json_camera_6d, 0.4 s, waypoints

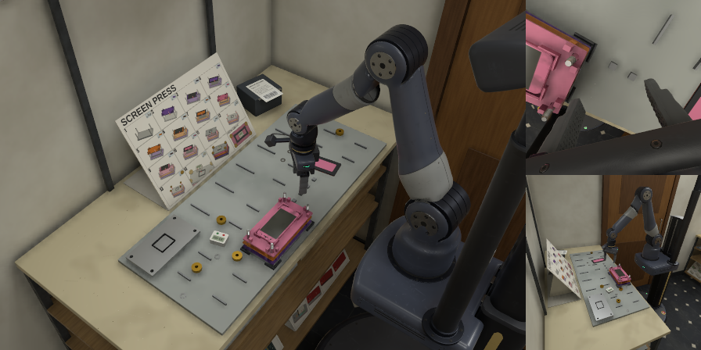R 103 12 1468, 0 70 72, -16 -71 69, 70. Base. Camera 1153, -1 -71 -71
{"arm": {"position": [0.103, 0.012, 1.468], "rotation": [-0.987, 0.115, -0.114, -0.162, -0.709, 0.686], "gripper": 0.070}, "base": [0.000, 0.000, 0.000]}

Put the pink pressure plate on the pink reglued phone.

{"arm": {"position": [0.154, -0.043, 1.570], "rotation": [-0.957, -0.206, 0.203, 0.290, -0.689, 0.664], "gripper": 0.070}, "base": [0.000, 0.000, 0.000]}
